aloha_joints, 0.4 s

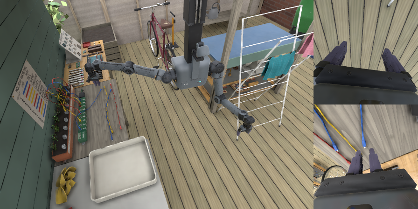R joints 29 119 -128 24 29 91 -63, -132 -896 889, -10 3 -99, -26 -96 0, 21. L joints 14 4 20 84 -8 -99 -12, 495 392 442, 0 0 -100, 0 100 0, 94. Torso joints 103. Base. Camera 1291 -502 1976, -67 7 -74, 20 98 -9
[0.248, 0.066, 0.341, 1.468, -0.141, -1.726, -0.207, 1.00, 0.500, 2.079, -2.233, 0.426, 0.502, 1.585, -1.107, 0.23, 0.103, 0.000, 0.000, 0.000]

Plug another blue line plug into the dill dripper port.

[0.246, 0.066, 0.342, 1.470, -0.141, -1.726, -0.207, 1.00, 0.437, 2.066, -2.247, 0.562, 0.562, 1.442, -1.002, 0.23, 0.103, 0.000, 0.000, 0.000]
